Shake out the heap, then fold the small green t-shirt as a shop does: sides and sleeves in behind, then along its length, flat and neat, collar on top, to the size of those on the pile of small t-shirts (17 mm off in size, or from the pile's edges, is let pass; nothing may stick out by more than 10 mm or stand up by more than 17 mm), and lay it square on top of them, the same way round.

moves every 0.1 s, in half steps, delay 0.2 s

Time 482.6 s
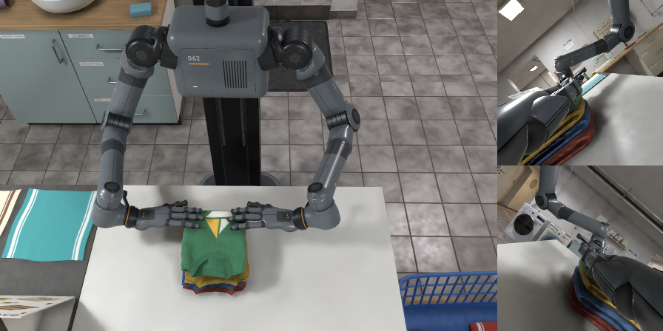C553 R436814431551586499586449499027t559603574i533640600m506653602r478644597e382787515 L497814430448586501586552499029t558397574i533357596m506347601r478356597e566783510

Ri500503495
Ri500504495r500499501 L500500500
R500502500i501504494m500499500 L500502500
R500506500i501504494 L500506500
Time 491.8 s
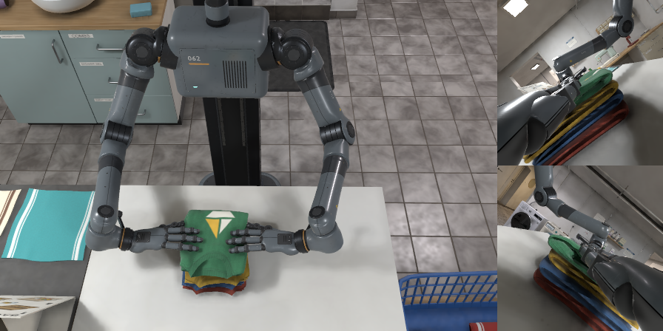C553 R436812412552586499586448499027t559603574i533642597m506652603r478643598e386781497 L497812412449586501586551499028t558397574i533358597m506348603r478356597e560779493

R496490457 L501490460
R496502452 L500502457
R497514455 L501512460
R497522467 L501524469
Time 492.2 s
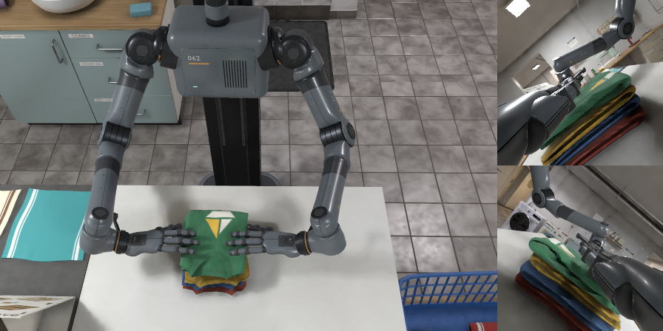C553 R435807406552586499586448499028t559603574i533643596m506653601r478644597e387777490 L498807406449586501586551499029t558397574i533357596m506347601r478356597e558776487

R498530483 L500532482
R499532493 L501532494
R501528498 L500528500
R500518500 L500520500
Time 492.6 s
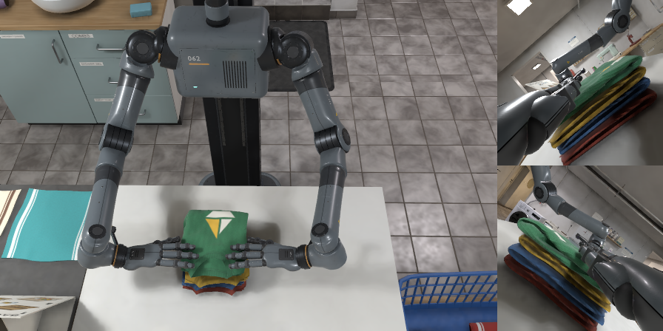C553 R435812398552585500585448499028t559603574i533643596m506653602r478644597e391771482 L498812399449586501586551499029t558397574i533357596m506347601r478356597e553773481

L500510500
hold
R500502500
hold
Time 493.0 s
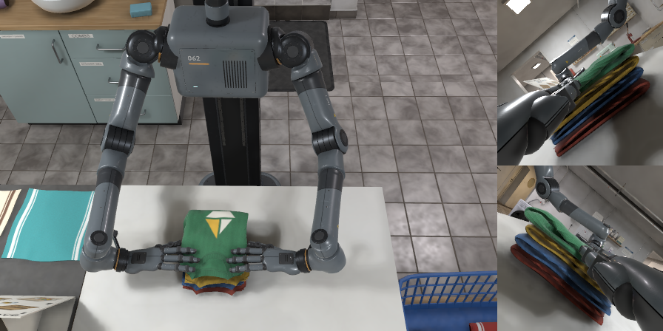C553 R435816398552586499586448499028t559603574i533643596m506653601r478644597e392771481 L498817399449586501586551499029t558397574i533357596m506347601r478356597e552773480

hold
R500504500 L500502500
L500504500
R500504500i500500501 L500504500
hold
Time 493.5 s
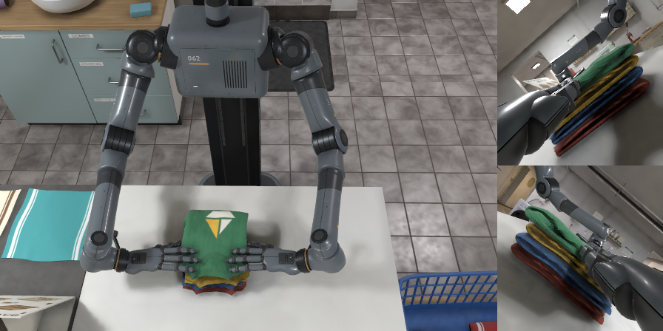C553 R435816398552586499586448499029t559603574i533643596m506653601r478644597e393771481 L498817399449586501586551499029t558397574i533357596m506347601r478356597e552774480

hold
Ri500499501
Ri500499501
R500502500 L500502500
R500504500 L501504498i500501501
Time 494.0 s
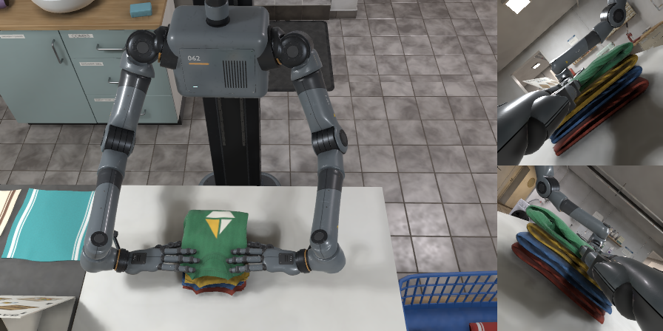C553 R435816398552586499586448499029t559603574i533643596m506653601r478644597e393771481 L498817399449586501586551499029t558397574i533357596m506347601r478356597e552774480

Ri500499501
Rm500499501 L500502500
Ri500498501
R500502500
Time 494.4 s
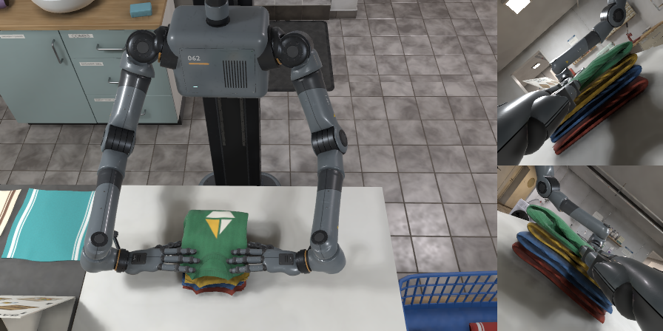C553 R435817398552585499585448499029t559603574i533643596m506653601r478644597e393771481 L498818399449586501586551499029t558397574i533357596m506347601r478356597e551773480

Lm500501500
hold
Ri500499502
L500502500r500500499
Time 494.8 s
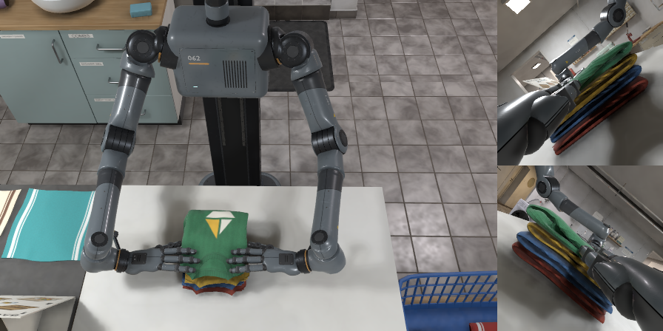C553 R435817398552585499585448499028t559603574i533643595m506653601r478644597e393771481 L498818399449586501586551499029t558397574i533357596m506347601r478356597e551773480

L500504500i500501501
Lm500500501
Ri500498502m500499501
Lr500500501
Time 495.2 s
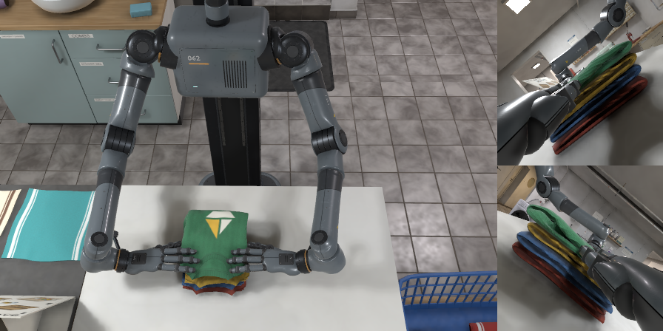C553 R435817398552585499585448499029t559603574i533643596m506653601r478644597e393771481 L498818399449586501586551499029t558397574i533357596m506347601r478356596e551774480

Ri500498502
hold
Li500502502r500501502
L500504500m500501502
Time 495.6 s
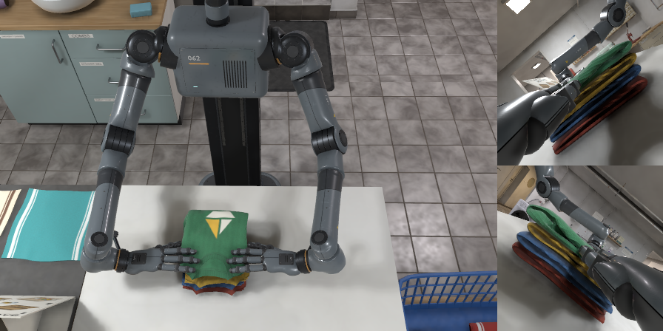C553 R435817398552585499585448499028t559603574i533643596m506653601r478644597e393771481 L498818399448586501586552499029t558397574i533357596m506347601r478355596e551774480

hold
Lm500502502r500500499
hold
Lr500499498
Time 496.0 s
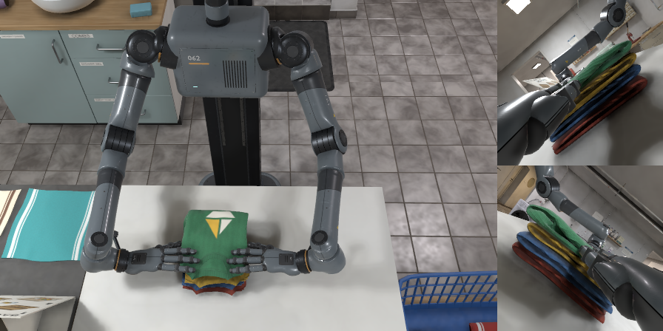C553 R435817398552585499585448499028t559603574i533643596m506653601r478644597e393771481 L498818399448586501586552499029t558397574i533357596m506346601r478355597e551774480

Lm500501501r500499498
Ri500499502 L501504498
R501502498
Lm500501501r500499497
R502502496 L502504496r500499497
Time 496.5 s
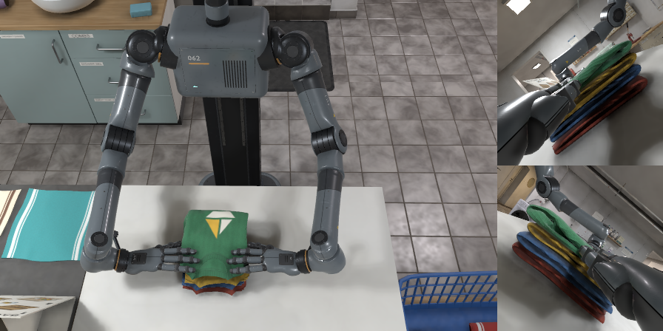C553 R435817398552585499585448499028t559603574i533643596m506653601r478644597e393771481 L498818399448586501586552499029t558397574i533357596m506347601r478356598e551774480

R503502495 Lr500499496
R504502493 L505502496
R504502493 L505502496r500498494
R504502493 L505502496500498500500i500502502r500499497
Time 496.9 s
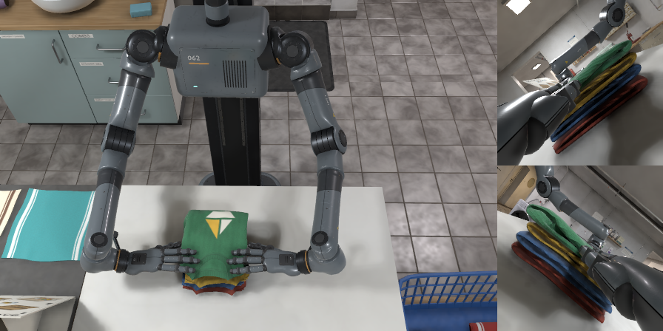C553 R435817398552585499585448499028t559603574i533643597m506653601r478644597e393770480 L498818398448586501586552498029t558397574i533357596m506347601r478356597e551773479

R504502493i500498502 L505502496r500499500
R503502495m500499501 L505502496r500499500
R503502495 L505502496r500499501
R504502493 L505502496i500501502r500502504
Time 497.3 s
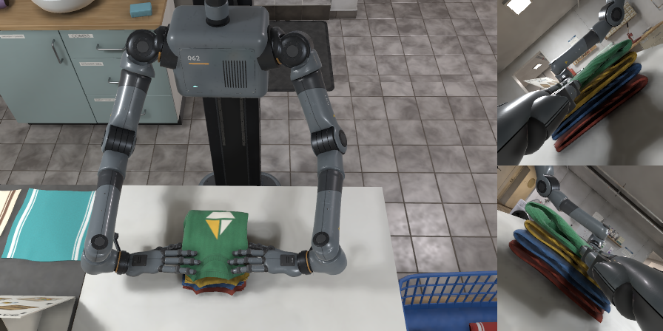C553 R435817397552585499585448500028t559603574i533643597m506653601r478644597e394769479 L499818398448585500585552499029t558397574i533358596m506347601r478354593e551773479

R504502493
R503502495 L503502495
R502502496m500500501
Ri500498501
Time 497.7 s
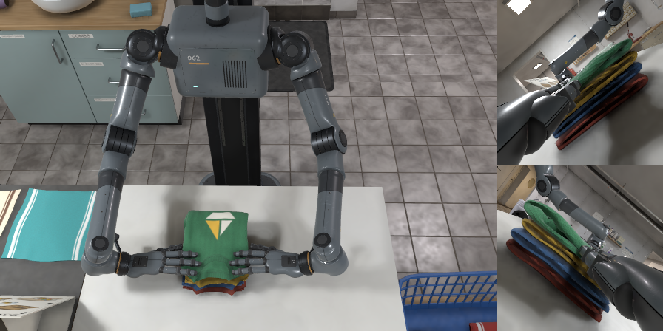C553 R436817396552585499585448500028t559603574i533643597m506652602r478644597e395768477 L499818397448585500585552499029t558397574i533357596m506347601r478355596e551772478

hold
Rm500499500
R501502498m500499500 Li500502502
Rm500500499
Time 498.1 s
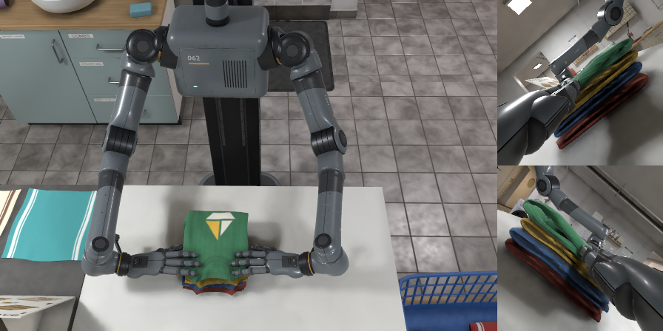C553 R436817396552585499585448499028t559603574i533642596m506653602r478644597e395768477 L500818397448585500585552499029t558397574i533357596m506347601r478355597e551772478

hold
Ri500498502 Lr500501501
R501498498m500500501 L501498498
R501488498i500498503 L501488498
R500480500i500499502 L500476500
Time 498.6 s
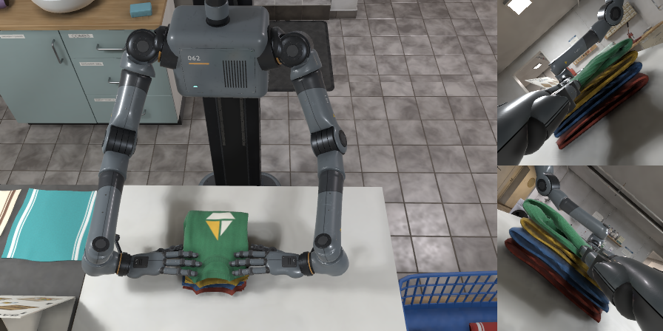C553 R436817396552585499585448499028t559603574i533642596m506653601r478644597e395768477 L500818397448585500585552499029t558397574i533357597m506347601r478356597e551772478

R499470502i500499502 L499468502e518496505
R500466504i500501499 L500464504i500499499m500499499r500500499
R501470514i500502498m500500499 L500468513
R499476527 L498474524i500499498r500499499
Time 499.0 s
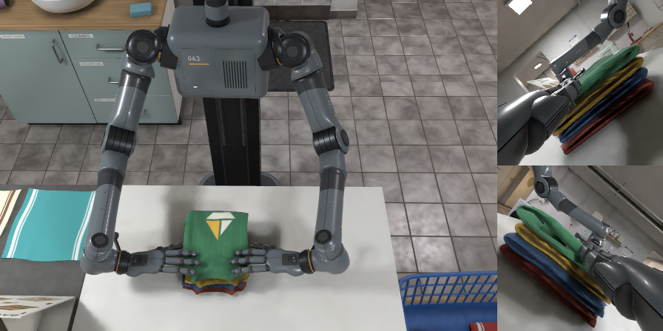C553 R436813395552586499586448499027t559603574i533641598m506653602r478644597e394769479 L500814397448586500586552499028t558397574i533359598m506348602r478356598e553772479

R500480543m500500499 L497480539i500499499
R499484556 L498484551
R499490561 L498488555
R499494561 L495494556500502500500
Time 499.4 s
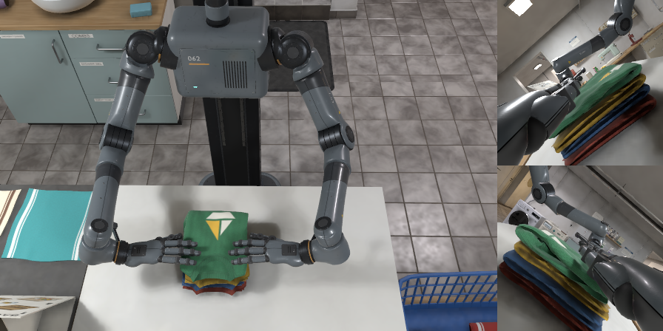C553 R436807401551586499586449499028t559603574i533643597m506653601r478644597e389774486 L500808402449586500586551499029t558397574i533358597m506347601r478355596e558774484

R499500561 L495502556
R499506561 L496506554
R499508558 L497508553
R499510554 L497512548
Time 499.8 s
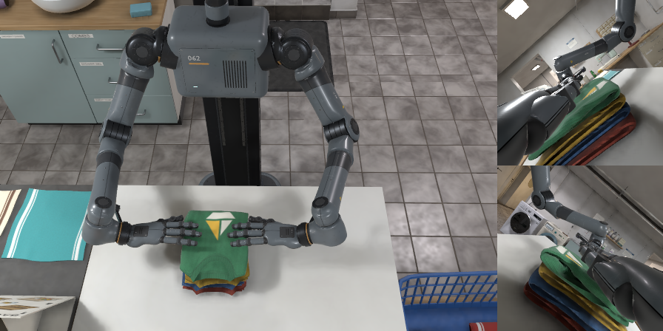C553 R436805414551586499586449499028t559603574i533643597m506653601r478644597e385781499 L499806414449586500586551499029t558397574i533357596m506347601r478355597e563778496

R500514538 L499518536
R499522522 L500524521
R499532511 L500532509
R500536504 L500536504
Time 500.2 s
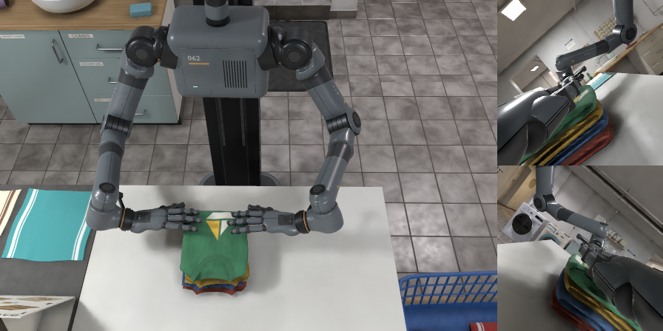C553 R436808426551586499586449499028t559603574i533643597m506653601r478644597e383785510 L498809424449586500586551499029t558397574i533357596m506347601r478355597e566781505

R501532503 L501532503
R501524503 L499524502
R500514500 L499512502
R500506500
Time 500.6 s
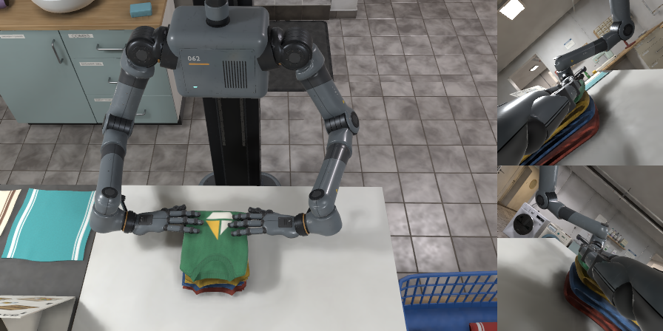C553 R436815427552586499586448499028t559603574i533643596m506653601r478644597e383787512 L498816426448586500586552499029t558397574i533357596m506347601r478355597e564783507

hold
Rm500500501 Lr500501501
hold
Ri500499501 Lm500501501
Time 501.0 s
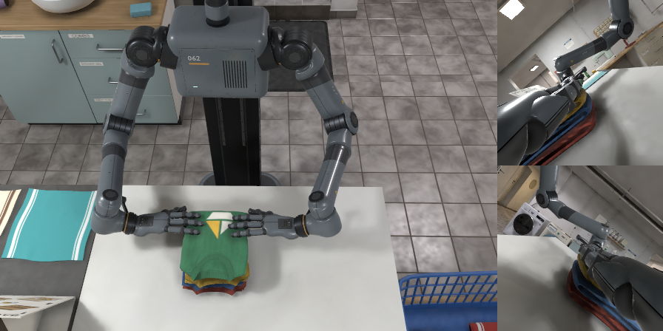C553 R436816427552585499585448499029t559603574i533643596m506653601r478645597e384787512 L498817426448586500586552499029t558397574i533357596m506347601r478355596e564783507

R500504500r500499501 L500504500i500501501
Rm500499501
Ri500499502
Rr500498501 L500502500
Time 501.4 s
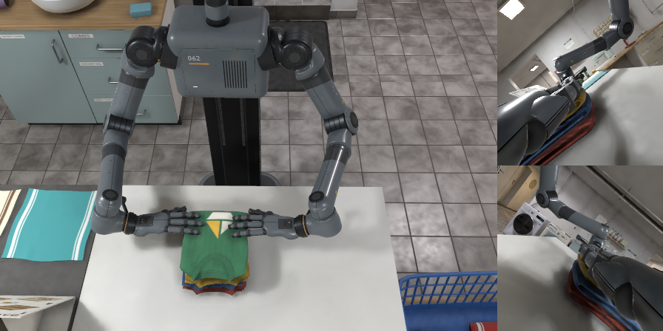C553 R436817427552585499585448499029t559603574i533643595m506654601r478645597e384787512 L498817426448586500586552499029t558397574i533357596m506347601r478355597e564783507

Ri500498502 Li500501501
Ri500499501
Lr500501502
Ri500498502r500499502
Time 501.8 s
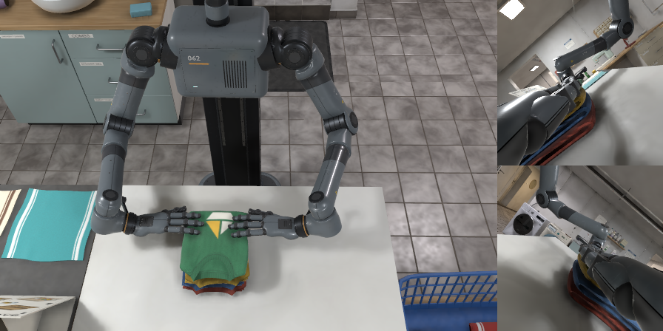C553 R436816427552585499585448499029t559603574i533643596m506653601r478644597e384787512 L498817426448585500585552499029t558397574i533357596m506347601r478355596e564783507

Rm500499501 L500502500i500502501
L500504500r500501500
Ri500498502 Lr500500499
Li500501502
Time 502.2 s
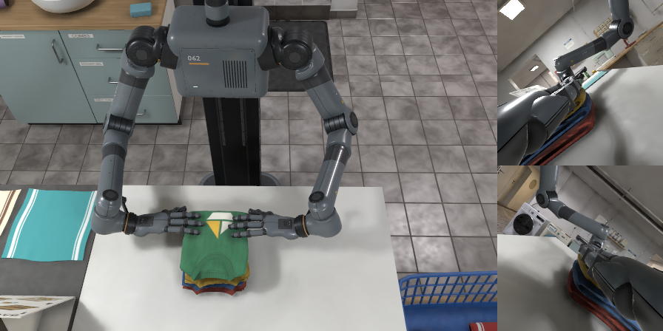C553 R436816427552585499585448499028t559603574i533643596m506653602r478644597e384787512 L498817426448585500585552499029t558397574i533358596m506347601r478355597e564783507

Rm500499500 Lr500500499
Lr500500498
hold
Lm500501501r500500498
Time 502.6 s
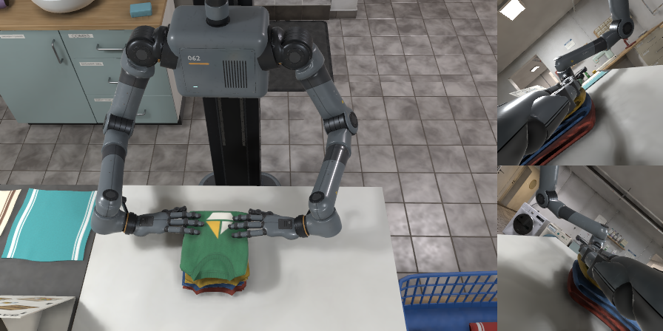C553 R436816427552585499585448499028t559603574i533643596m506652602r478644597e384787512 L498818426448585500585552499029t558397574i533357596m506347601r478356598e564783507

R498498499m500500501 L500498500r500500497
R498488499 L500488500r500499496
R498476499r500500501 L500476500r500497494
R498466499 L502464501r500499497
R497462501502502501500i500501499m500500499r500500499 L502458501501498498500i500499499r500502503
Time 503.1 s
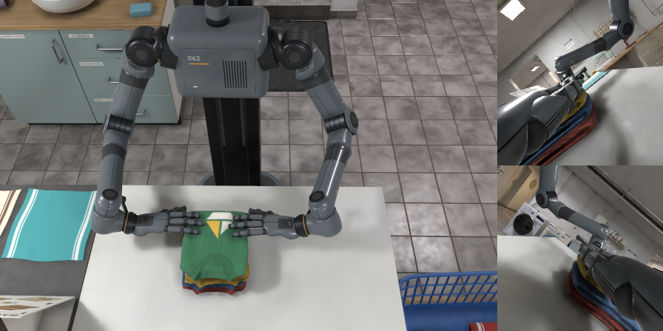C553 R435815427552585499585448499028t559603574i533642597m506653601r478644598e384787512 L498816426448585500585552499028t558397574i533358597m506348602r478356597e564783507

R499460502501504503500 L502458501502496496500m500499500r500502504
R502460501502508505500m500501499 L500460500503492495500
R502460501505514507500r500499500 L498460499504486493500r500501502
R502458501508518511500r500503496 L498456499506482489500m500499499r500500501
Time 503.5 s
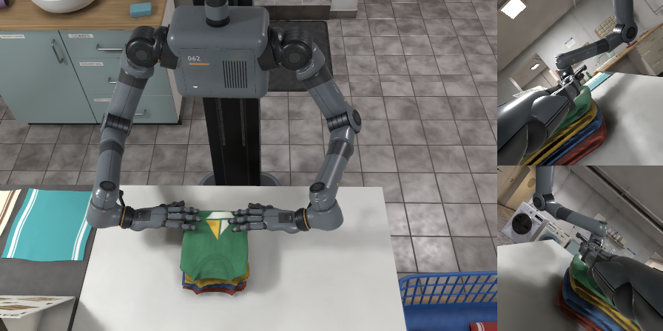C553 R435807427551586499586449498028t559603574i533642597m506652602r478642600e382786512 L499808426450586500586550500029t558397574i533358597m506347602r478356596e567781507

R503454499507520513500 L497452501508480489500m500499498
R503452499507522513500 L499452502508478489500
R501454498508522511500 L497454501507478488500e525480504
R503456499508522511500 L498454499507478488500m500498498
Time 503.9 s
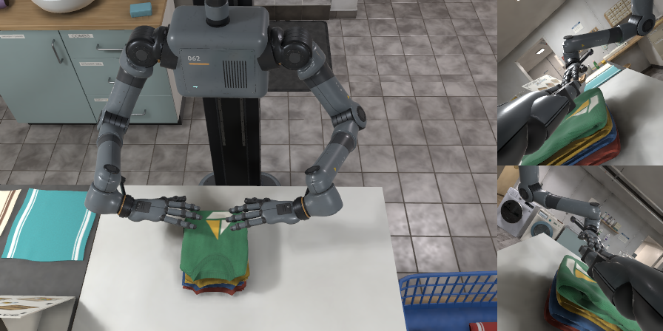C553 R435798427544590497589457484028t559603574i533642597m506653601r479641601e379785514 L499799426456590498589543514029t558397574i533357597m506346601r478356597e570779508

R501456498507522513500r500499500 L498454499507478488500m500499498
R502458496507522513500r500503496 L496456498507478488500m500498498
R502458496507522513500 L496458498507480488500m500499498
R502460496507520513500 L499460497507480488500m500500499
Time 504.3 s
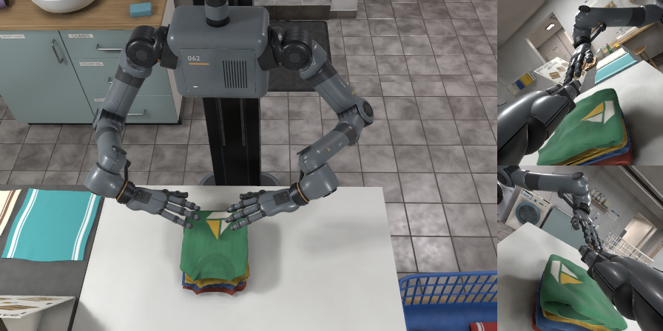C553 R435788427535594496588466467028t559603574i533642597m506653601r479641601e376783514 L499789426465594497589534531029t558397574i533357597m506347602r478356597e575775508

R502462496507520513500 L499462497507478488500m500501500
R502464496507522513500 L497464496507478488500
R502466496507522513500 L497464496508478486500
R503466495507522513500r500499500 L497466496508478486500
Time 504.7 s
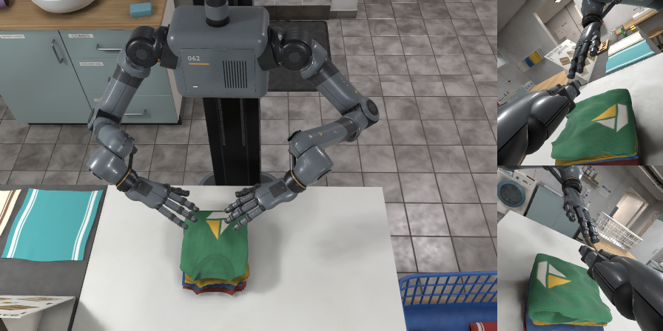C553 R435780426525597497584477451028t559603574i533642597m506653601r478641601e374780510 L498780425475597497585523547029t558397574i533357597m506347601r478356597e578770505

R503470495509522514500r500503496 L497468496507480488500
R503472495507522513500 L498472495507480488500
R503474495507520513500 L498474495507478488500
R501476494507520513500 L496476495507478488500
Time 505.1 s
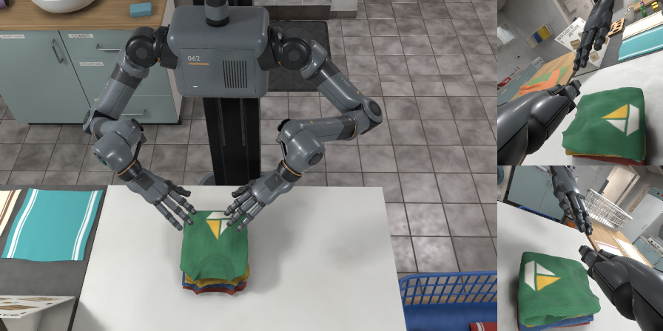C553 R436772425515599500576488436028t559603574i533642597m506653601r479639603e373776504 L498772424485599500578512561029t558397574i533357597m506347601r478356597e578766499

R501478494507522513500 L497478494507480488500
R504482493507522513500 L498482495508480489500
R504486493507520513500 L498486495508480489500
R504488493506518510500 L497488494506482489500
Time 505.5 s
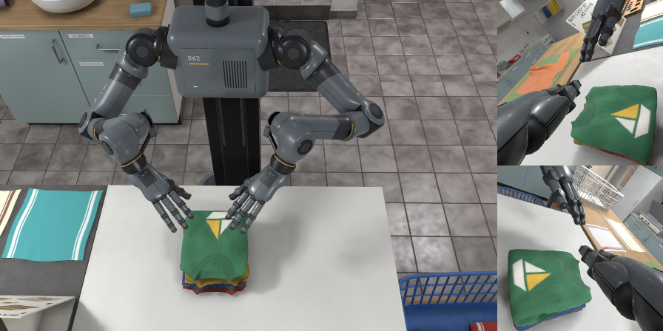C553 R436767424506600504565499424028t559603574i533642597m506653601r478641601e372772497 L498767423494600503568501574029t558397574i533357597m506347601r478356597e577761491

R503490495504516509500 L496492495506484489500
R502494496504514509500 L497494496505486491500
R500496496505512507500 L499496497504488493500
R502498496503510506500 L499498497504490493500
